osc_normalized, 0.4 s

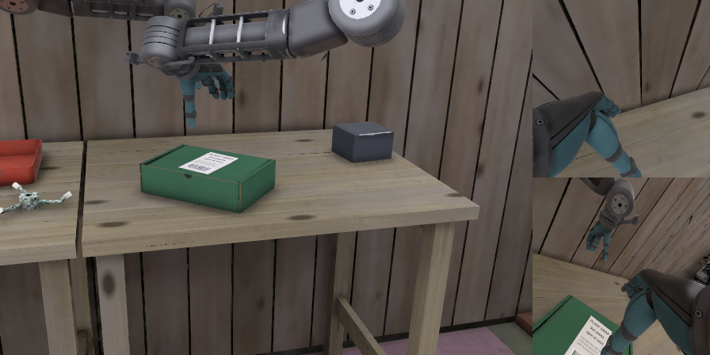R 146 -167 185, 31 -14 -94, 85 -40 34, 96, tips 15 -12 123, 21 104 125, 4 106 125, -13 106 122. L 436 -145 180, -2 -37 -93, -93 -34 16, 96, tips 15 12 123, 21 -106 124, 4 -106 125, -12 -107 122. Base. Camera -1023 -277 458, 94 -2 -34, -1 -100 3

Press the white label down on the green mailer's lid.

done
